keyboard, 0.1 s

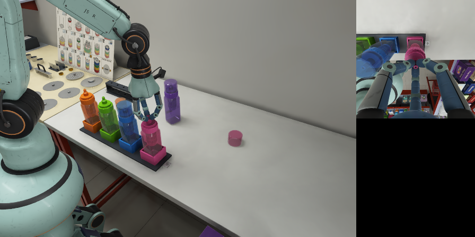R -120 478 674, 1 100 0, 41 -1 -91, 5, tips 0 -10 146, 9 5 146, -10 5 145. Base. Camera 671, -3 59 81, 100 5 0

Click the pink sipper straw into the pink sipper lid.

> x5 index 1 -1 0
